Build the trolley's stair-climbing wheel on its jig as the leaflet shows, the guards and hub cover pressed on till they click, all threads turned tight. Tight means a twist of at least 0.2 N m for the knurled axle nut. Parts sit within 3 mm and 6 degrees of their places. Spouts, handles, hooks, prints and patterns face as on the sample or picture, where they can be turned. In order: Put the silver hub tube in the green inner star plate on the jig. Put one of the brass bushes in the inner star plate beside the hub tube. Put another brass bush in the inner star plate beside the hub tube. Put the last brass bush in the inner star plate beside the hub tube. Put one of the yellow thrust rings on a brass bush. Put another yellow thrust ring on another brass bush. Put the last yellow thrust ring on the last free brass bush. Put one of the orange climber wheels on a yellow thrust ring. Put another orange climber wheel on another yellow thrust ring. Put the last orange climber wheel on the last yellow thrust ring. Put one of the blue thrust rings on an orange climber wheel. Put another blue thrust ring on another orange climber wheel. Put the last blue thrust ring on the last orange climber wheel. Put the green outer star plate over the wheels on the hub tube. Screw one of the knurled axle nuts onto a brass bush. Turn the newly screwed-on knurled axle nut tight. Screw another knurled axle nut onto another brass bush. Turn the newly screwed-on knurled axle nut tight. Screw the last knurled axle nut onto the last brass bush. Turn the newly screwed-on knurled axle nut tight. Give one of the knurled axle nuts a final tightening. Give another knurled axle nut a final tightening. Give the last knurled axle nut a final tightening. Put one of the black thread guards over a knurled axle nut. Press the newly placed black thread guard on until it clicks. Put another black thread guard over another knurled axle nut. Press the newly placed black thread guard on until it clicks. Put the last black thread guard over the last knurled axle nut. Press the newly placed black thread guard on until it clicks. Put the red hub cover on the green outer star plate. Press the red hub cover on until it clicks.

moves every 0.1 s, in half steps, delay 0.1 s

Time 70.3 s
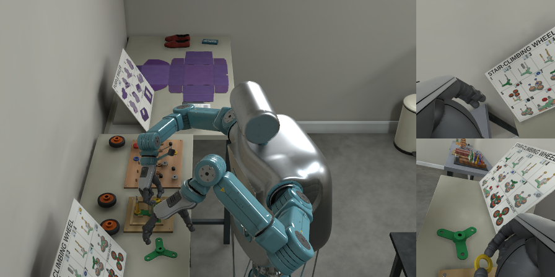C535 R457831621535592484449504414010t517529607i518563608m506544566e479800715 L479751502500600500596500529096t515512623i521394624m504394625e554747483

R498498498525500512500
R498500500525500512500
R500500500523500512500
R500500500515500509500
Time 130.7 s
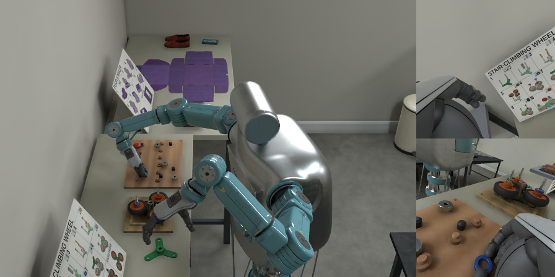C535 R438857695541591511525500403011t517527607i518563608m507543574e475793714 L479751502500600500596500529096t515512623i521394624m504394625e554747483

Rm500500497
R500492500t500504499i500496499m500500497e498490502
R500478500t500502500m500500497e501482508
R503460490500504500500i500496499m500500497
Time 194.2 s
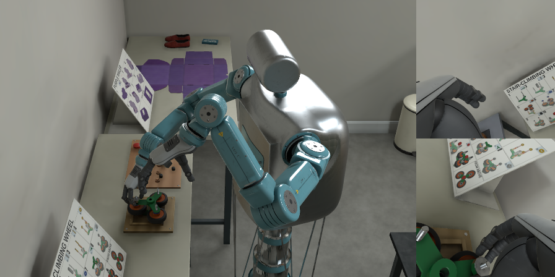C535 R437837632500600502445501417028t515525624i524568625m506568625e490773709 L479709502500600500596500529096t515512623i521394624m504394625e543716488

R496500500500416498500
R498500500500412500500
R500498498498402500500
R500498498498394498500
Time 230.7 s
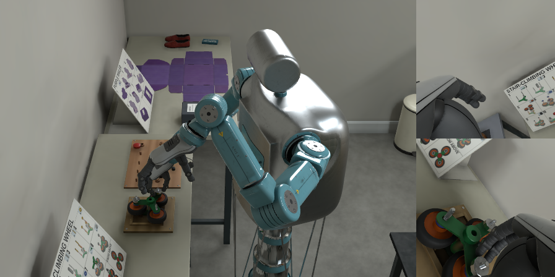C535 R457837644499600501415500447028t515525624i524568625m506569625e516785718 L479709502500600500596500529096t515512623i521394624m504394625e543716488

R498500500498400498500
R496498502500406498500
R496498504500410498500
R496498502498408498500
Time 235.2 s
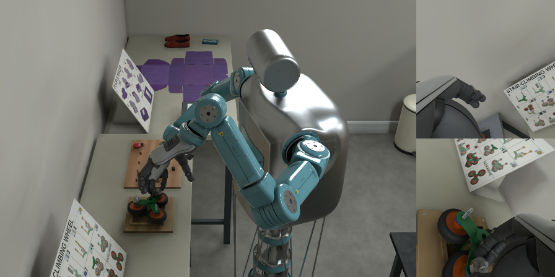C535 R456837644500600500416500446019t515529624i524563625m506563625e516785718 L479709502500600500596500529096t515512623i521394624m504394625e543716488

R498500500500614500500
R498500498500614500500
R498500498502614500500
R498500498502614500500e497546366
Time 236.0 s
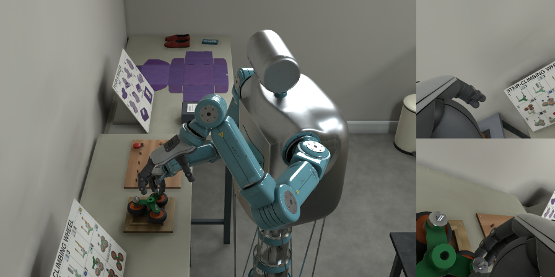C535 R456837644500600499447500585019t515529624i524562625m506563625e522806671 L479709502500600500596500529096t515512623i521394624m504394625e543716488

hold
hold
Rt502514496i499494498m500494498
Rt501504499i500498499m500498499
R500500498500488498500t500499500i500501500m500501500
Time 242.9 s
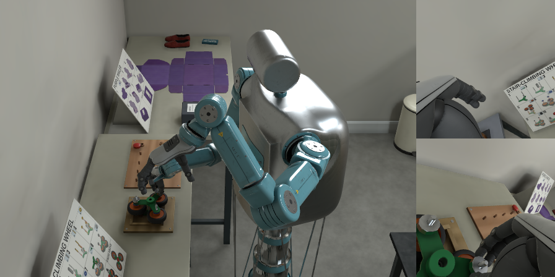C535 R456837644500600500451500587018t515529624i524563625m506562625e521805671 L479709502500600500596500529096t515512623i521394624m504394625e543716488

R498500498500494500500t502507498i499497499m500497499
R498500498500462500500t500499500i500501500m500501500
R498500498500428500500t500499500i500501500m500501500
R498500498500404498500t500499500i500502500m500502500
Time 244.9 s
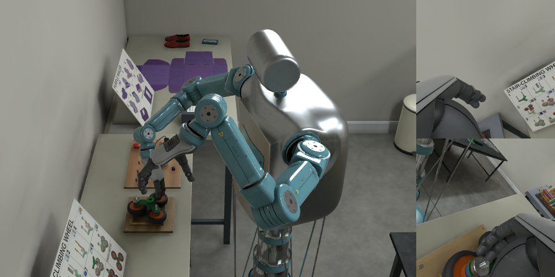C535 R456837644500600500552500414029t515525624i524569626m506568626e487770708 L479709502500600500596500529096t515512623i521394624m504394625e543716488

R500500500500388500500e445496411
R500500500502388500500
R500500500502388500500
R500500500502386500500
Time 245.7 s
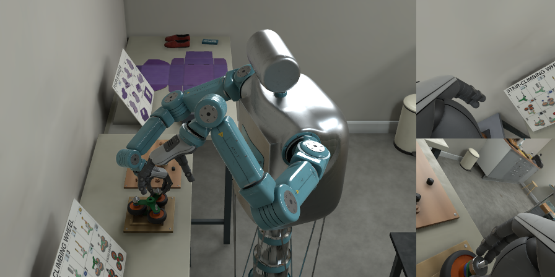C535 R456837644500600500583500556029t515525624i524569626m506568626e472763681 L479709502500600500596500529096t515512623i521394624m504394625e543716488

hold
hold
Rt500502500i500498500m500498500
R500500498t500506500i500494500m500495500
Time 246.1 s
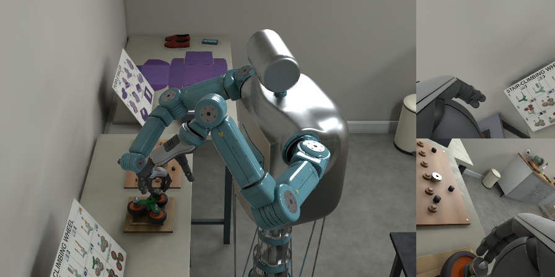C535 R456837644500600501578500562029t515525624i524569626m506568626e472763680 L479709502500600500596500529096t515512623i521394624m504394625e543716488

R500500498498500500500m500495500
R500500500498506500500t500505500i500494500m500494500
R500500502500538500500t500499500i500499500m500494500
R500500500500572500500t500508498i499495499m500497499
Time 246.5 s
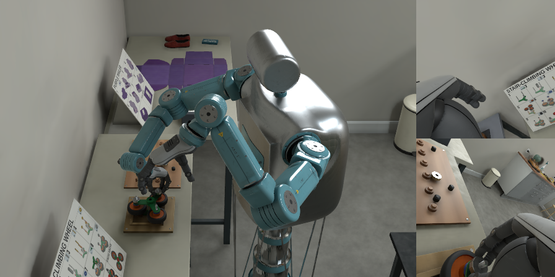C535 R456837644500600500581500558021t515528625i524564626m506564626e472763681 L479709502500600500596500529096t515512623i521394624m504394625e543716488

R500500500500596500500t502516495i499493497m500494496
R500500500500606500500
R500500500500610500500i499493498e523504570
R500500500500612500500t503516496i499492498
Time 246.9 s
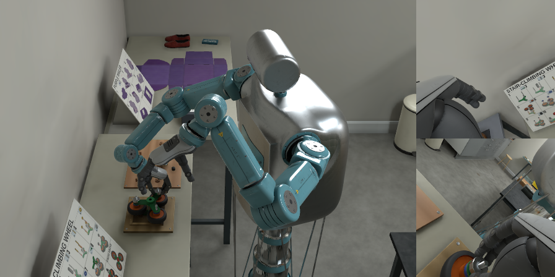C535 R456837644500600500600500491019t514529624i524563625m506563625e476765692 L479709502500600500596500529096t515512623i521394624m504394625e543716488

R502500500498612500500t503518494i498491497m500492497
R502500500498612500500t503519494i498490497m500491497
R502500500500612500500e550486588
R502500500500610500500
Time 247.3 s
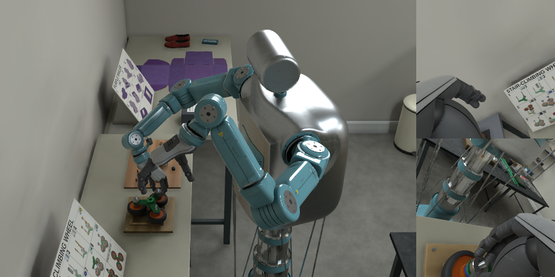C535 R456837644500600500569500427018t515529624i524563625m507563625e483766706 L479709502500600500596500529096t515512623i521394624m504394625e543716488

R502500500498600500500
R502500500498588502500
R502500500500582502500
R502500500500578500500
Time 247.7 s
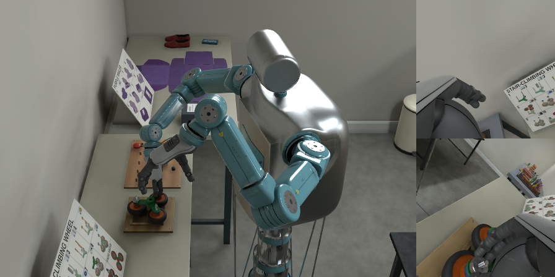C535 R456837644499600501494501400018t515530624i524563625m507563625e494761722 L479709502500600500596500529096t515512623i521394624m504394625e543716488

R502500498498574498500e538522521
R504500496498578498500e553554511
R502500496500588500500e566578496
R500500498500600502500t505520494m499491496
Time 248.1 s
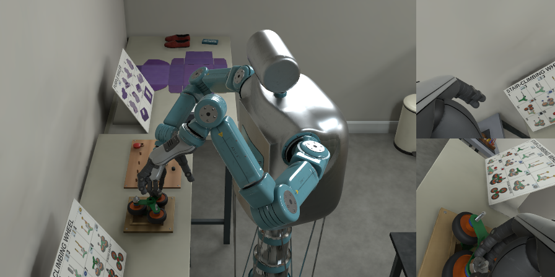C535 R456837644501600500441501419018t514529624i524563625m507563625e504770724 L479709502500600500596500529096t515512623i521394624m504394625e543716488

R500500500500608502500
R498500498500614502500
R498500498500614500500
R498498498500614500500
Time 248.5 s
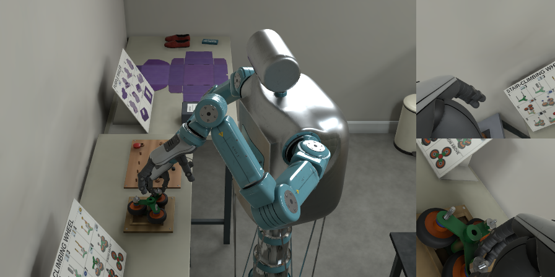C535 R456837644500600500401500484018t515529624i524562625m506562625e514789712 L479709502500600500596500529096t515512623i521394624m504394625e543716488

R498498498502614500500e511574380
R500500498502610500500
R500498498502590500500
R500498498502570500500
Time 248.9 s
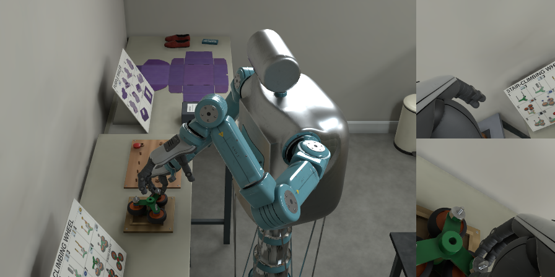C535 R456837644499600499420500559018t515529624i524562625m506562625e516801689 L479709502500600500596500529096t515512623i521394624m504394625e543716488

R498498496500560500500e521526404
R500498498500550498500e542528392
R502500498502530498500
hold
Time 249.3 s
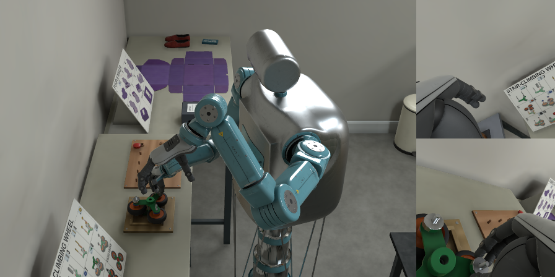C535 R456837644499600499449500586018t514529624i524562625m506563625e521805671 L479709502500600500596500529096t515512623i521394624m504394625e543716488

hold
Rt507520493m500492497
hold
Rt505514496i499494498m500495498
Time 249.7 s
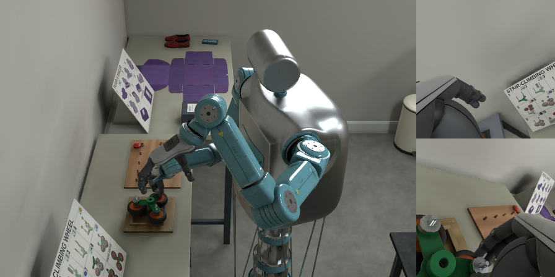C535 R456837644499600500450500587018t514529624i524562625m506563625e521805671 L479709502500600500596500529096t515512623i521394624m504394625e543716488

R500498500t501503499i500498499m500498499
Rt499499500i499500500m500500499
Rt499498500i500501500m500501500
R500496500t500498500i500502500m500502500e503500494
R500484500500494500500t500498500i500502500m500502500e507502493
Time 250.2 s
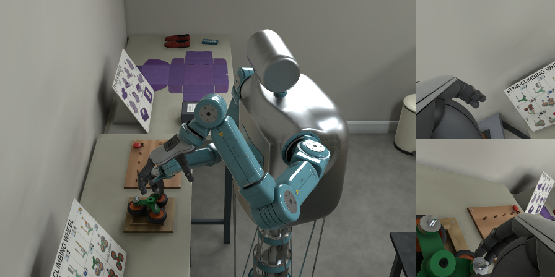C535 R456837644500600500450500587022t513527624i524564626m507565625e521805671 L479709502500600500596500529096t515512623i521394624m504394625e543716488

R502476504500484500500t501494500i500507500m500506500e510502503
R503478508500474500500t501495500
R502484516500466500500t502497500
R500490522500462498500
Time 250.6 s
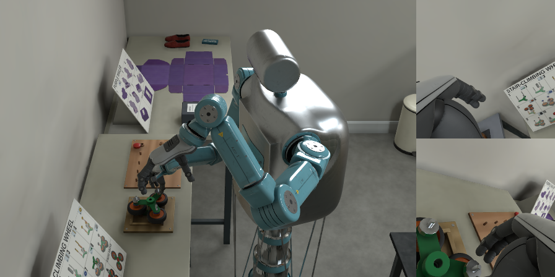C535 R456833645499600500439500579033t514522624i524570626m507570625e523806675 L479709502500600500596500529096t515512623i521394624m504394625e543716488

R500492526500462498500
R501494530500462500500
R501496534500462500500
R501498536500462500500
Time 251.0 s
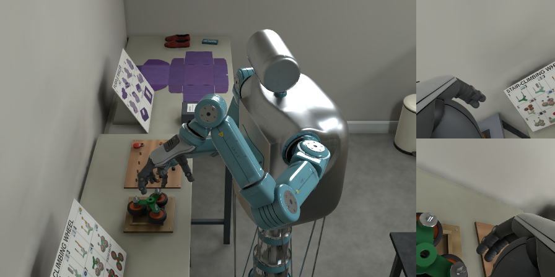C535 R456831650500600500421500561034t515522624i524571626m507571625e525805685 L479709502500600500596500529096t515512623i521394624m504394625e543716488

R499500536500462500500
R499500536500462500500
R502502538500462500500e514464581
R502502538500462500500
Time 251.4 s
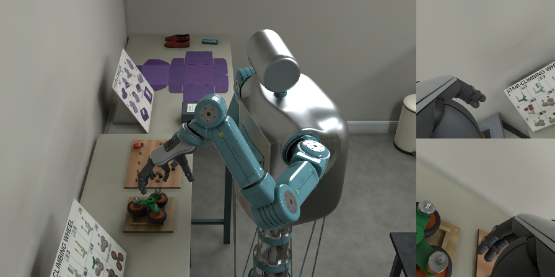C535 R456831659500600500406500533034t515522624i524571626m507571625e530798705 L479709502500600500596500529096t515512623i521394624m504394625e543716488

R502502538500462500500
R501504536498462500500
R501504536498464500500
R500504538500464500500
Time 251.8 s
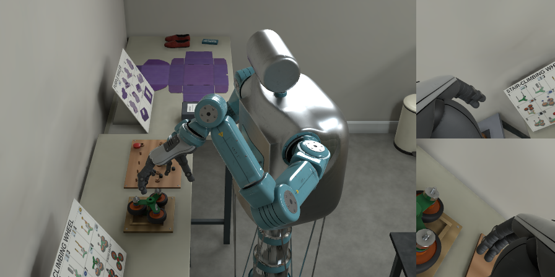C535 R457832667500600500400500505034t515522624i524571626m507571625e532788720 L479709502500600500596500529096t515512623i521394624m504394625e543716488

R500506538500462500500
R500506538500462500500
R502506538500462500500
R501506536500462500500
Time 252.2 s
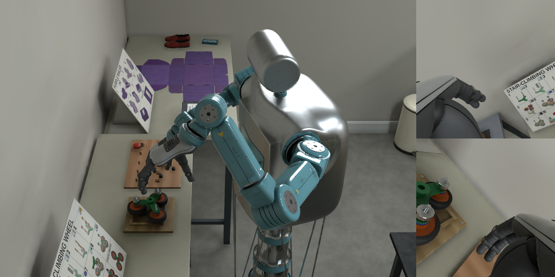C535 R457833675500600500403500478034t515522624i524571626m507571625e532773733 L479709502500600500596500529096t515512623i521394624m504394625e543716488

R501508536500462500500
R500508538500462500500
R500506538500462500500
R501506536500462498500
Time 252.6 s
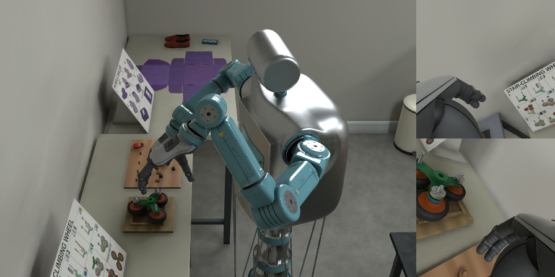C535 R457834683499600500413500451034t515522624i524571626m507571625e526754740 L479709502500600500596500529096t515512623i521394624m504394625e543716488

R501508532498464498500
R500506526498472500500
R498502522500478500500
R500504520502480500500
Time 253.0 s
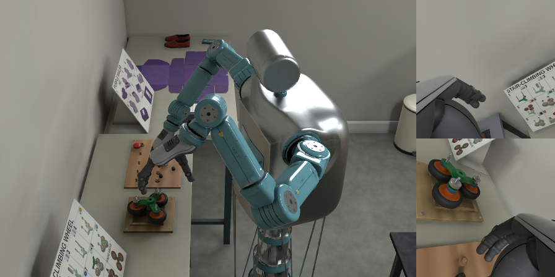C535 R457836689500600500427500432034t515522624i524571626m507571625e514739740 L479709502500600500596500529096t515512623i521394624m504394625e543716488

R500504522500480500500
R502506524500476500500
R500506522500474500500
R502506524498470500500
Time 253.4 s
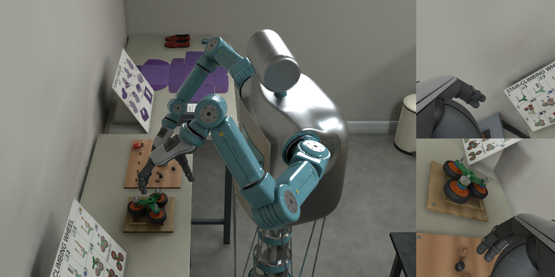C535 R457837694500600501439500421034t515522624i524571626m507571625e515740740 L479709502500600500596500529096t515512623i521394624m504394625e543716488

R501506528498466500500
R501510530500462500500
R501510530502460500500
R501510528502462500500
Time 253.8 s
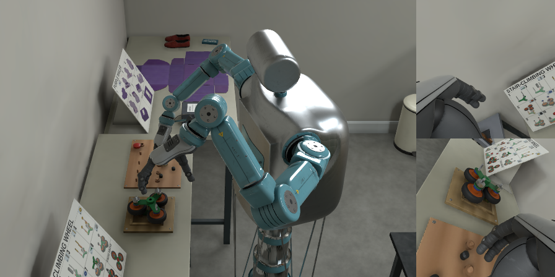C535 R457838700500600500461500408034t515522624i524571626m507571625e520751740 L479709502500600500596500529096t515512623i521394624m504394625e543716488

R500510526500462500500
R502510524500462500500
R500510520500462500500
R500510516502462498500
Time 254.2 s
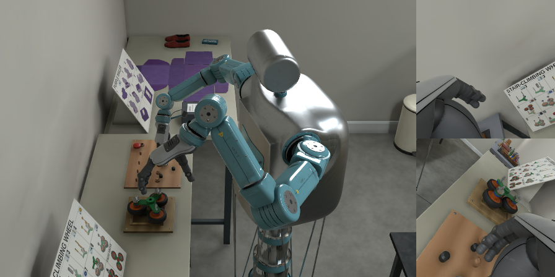C535 R458840706499600500488499401034t515522624i524571626m507571625e518759736 L479709502500600500596500529096t515512623i521394624m504394625e543716488

R501510512502462498500
R501508508500470500500
R500504504500486500500
hold
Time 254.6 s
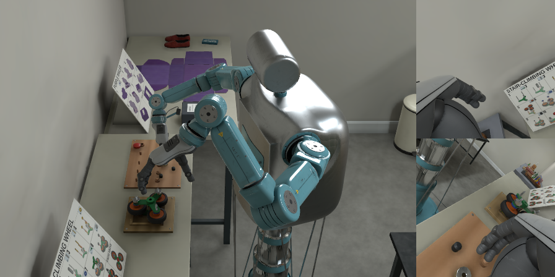C535 R458842708500600499512499401034t515522624i524571626m507571625e514764733 L479709502500600500596500529096t515512623i521394624m504394625e543716488

hold
hold
R500520500
R500540500
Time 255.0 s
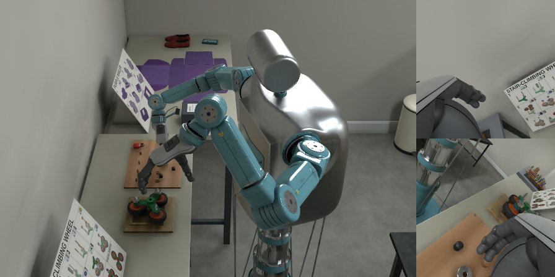C535 R458844708500600500512500401034t515522624i524571626m507571625e514765732 L479709502500600500596500529096t515512623i521394624m504394625e543716488

R500544500
R498534500
R500526500
R500520500
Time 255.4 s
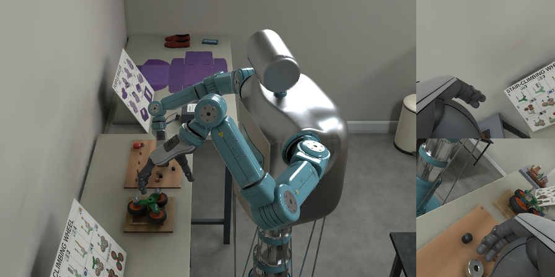C535 R458851708500600500512500401034t515522624i524571626m507571625e512770728 L479709502500600500596500529096t515512623i521394624m504394625e543716488

R500510500
hold
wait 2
Rt500505500i500494500m500495500
hold
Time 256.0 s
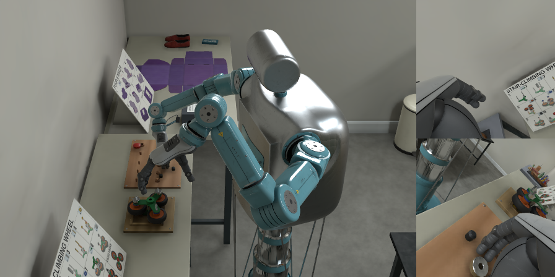C535 R458853708500600500512500401034t515522624i524571626m507571625e512771728 L479709502500600500596500529096t515512623i521394624m504394625e543716488

Rt500505500i499494500m500495500
Rt500504500i499494500m500495500
Rt500504500i500494500m500495500
Rt500499500i500499500m500497500
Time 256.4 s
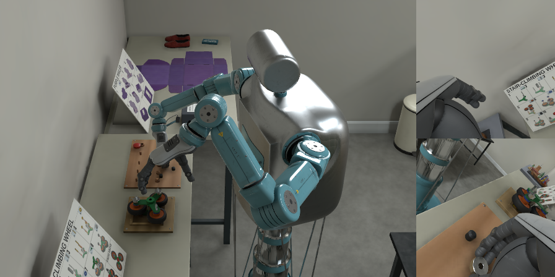C535 R458853708500600500512500401022t515527624i524564626m507565626e512771728 L479709502500600500596500529096t515512623i521394624m504394625e543716488

Rt501507498i500497498m500497498
Rt501515495i499494497m499495497
Rt502521493i498491497m499492496
Rt502519494
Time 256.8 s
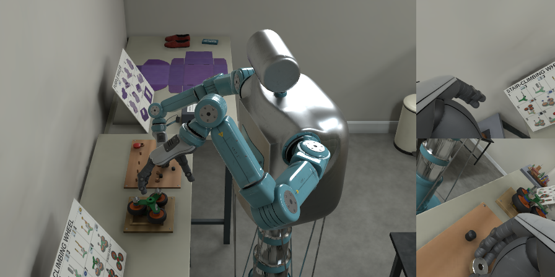C535 R458853708500600500512500401019t515529624i524563625m506564625e512771728 L479709502500600500596500529096t515512623i521394624m504394625e543716488

R500492500i498490497
R500478500t502517495
R499462488500494500500e502472518
R501454464500484500500
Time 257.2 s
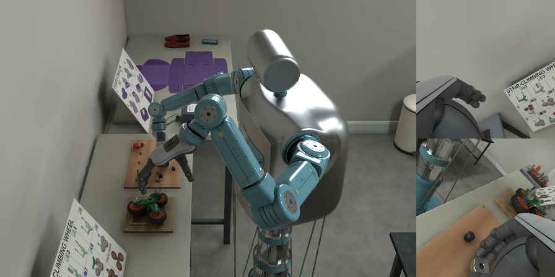C535 R457850708500600500512500401019t515529624i524563625m506564625e513768730 L479709502500600500596500529096t515512623i521394624m504394625e543716488

R500450438500478500500
R498452418500476500500
R499454406500476500500
R499458402500478500500
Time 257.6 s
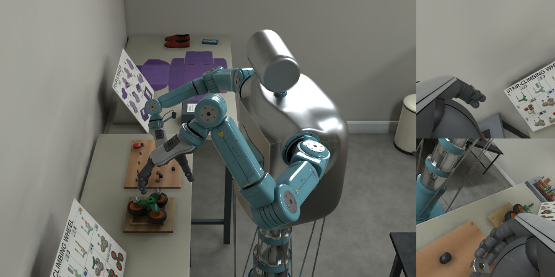C535 R457839694500600501528501404019t515529624i524563625m506564625e510766730 L479709502500600500596500529096t515512623i521394624m504394625e543716488

R499462400500478498500
R499464400498476500500
R498468398498476500500
R498470396498478500500
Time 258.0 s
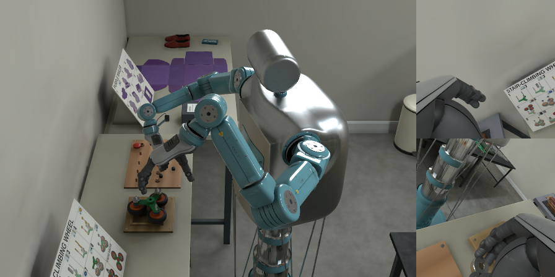C535 R457831672499600500544501410019t515529624i524563625m506564625e503771723 L479709502500600500596500529096t515512623i521394624m504394625e543716488

R498472396498478500500
R498474396500476500500
R498476396500476500500
R498478396500476498500
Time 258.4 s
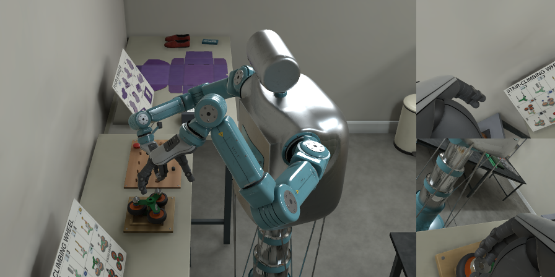C535 R457826650499600500559501419019t515529624i524563625m506564625e493776709 L479709502500600500596500529096t515512623i521394624m504394625e543716488

R500484398500478498500
R501492400498478500500
R500504414498476502500
R498516436500476502500
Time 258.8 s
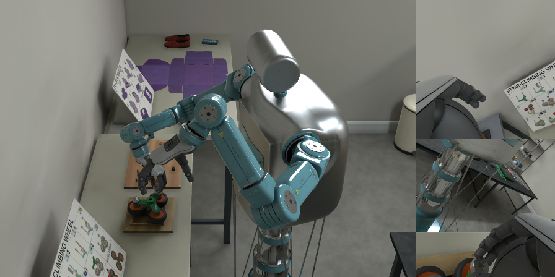C535 R456823628500600500572500431019t515529624i524563625m506564625e484779690 L479709502500600500596500529096t515512623i521394624m504394625e543716488

R498518462500482500500
R500510484
R502504498
hold
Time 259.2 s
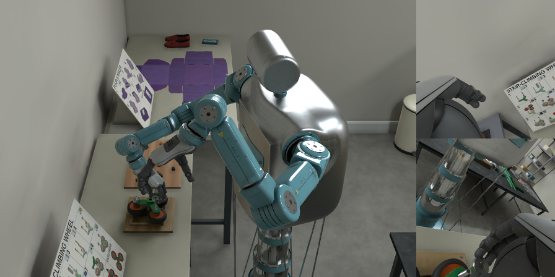C535 R456826621500600500579500439019t515529624i524563625m506564625e483779684 L479709502500600500596500529096t515512623i521394624m504394625e543716488

hold
R500500500500500500500
hold
R500510500500500498500
R498520500500500496500
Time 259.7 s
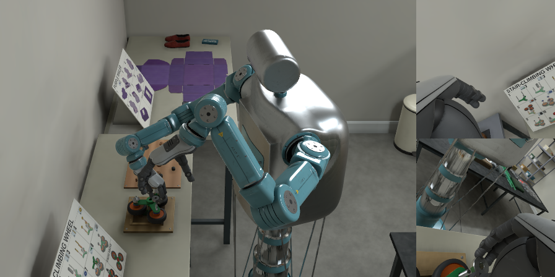C535 R456826622500600500579500438019t515529624i524563625m506564625e483779684 L479709502500600500596500529096t515512623i521394624m504394625e543716488

R500524502500500496500
R500524500
R500524500
R500526500
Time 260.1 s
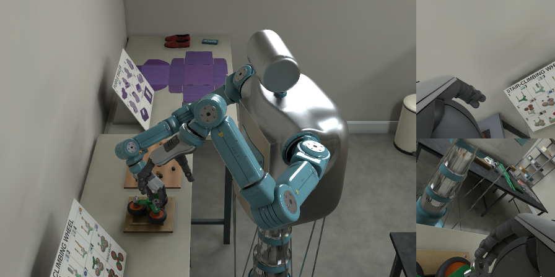C535 R456831622502600500579498438019t515529624i524563625m506564625e483780683 L479709502500600500596500529096t515512623i521394624m504394625e543716488

R500526500
R500522500
R500512500
hold
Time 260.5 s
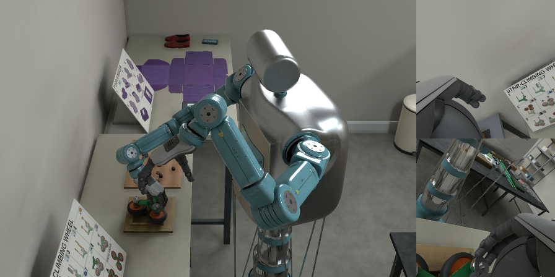C535 R456836622502600500579498438019t515530624i524563625m506563625e484781682 L479709502500600500596500529096t515512623i521394624m504394625e543716488

hold
hold
R500500500500522500500
R500498498500548500500
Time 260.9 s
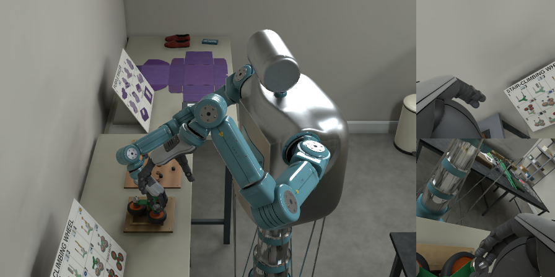C535 R456836622502600500575498434018t515530624i524563625m506563625e485782683 L479709502500600500596500529096t515512623i521394624m504394625e543716488

R500498498500576500500e538518565
R500500498498598500500
R500500500498610502500
R500500500498612500500
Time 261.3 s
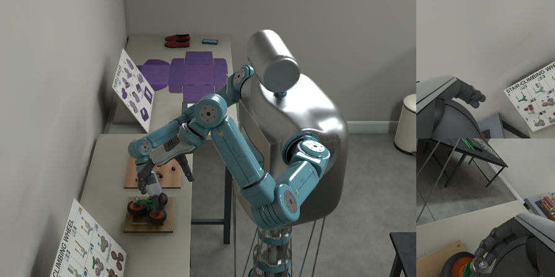C535 R456836622501600499518499402018t515529624i524563625m506563625e496787698 L479709502500600500596500529096t515512623i521394624m504394625e543716488

R500500498498612500500
R500500498498612500500e577542509
R500498498498612500500
R498500498500612500500
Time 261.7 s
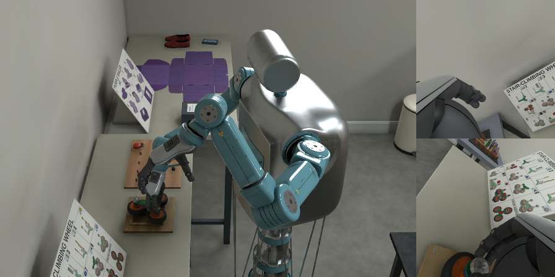C535 R457836622499600498441498419018t514529624i524562625m506563625e512795701 L479709502500600500596500529096t515512623i521394624m504394625e543716488

R498500498500614500500
R498498498500614502500
R498500498502614500500e551538383
R500500498502614498500e501516401
